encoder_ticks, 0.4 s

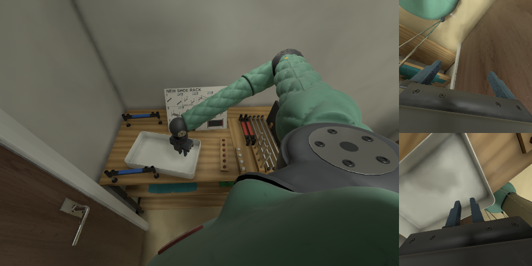R joints 76 59 -112 125 62 -67 -40, 530 -262 940, 0 0 -100, -92 -39 0, 22. L joints -57 34 -15 122 -18 -34 37, 155 298 697, 49 -6 -87, 21 98 5, 110. Torso joints 898. Base. Head -38 50. Camera 116 -49 1653, 50 -40 -77, -62 -79 0
2913,2717,768,3473,2755,1283,1598,22,1402,2432,1877,3431,1843,1660,2473,110,898,0,0,2048,1613,2615

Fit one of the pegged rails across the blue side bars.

2918,2842,739,3477,2751,1330,1419,22,1403,2433,1876,3431,1844,1659,2473,110,898,0,0,2048,1615,2614
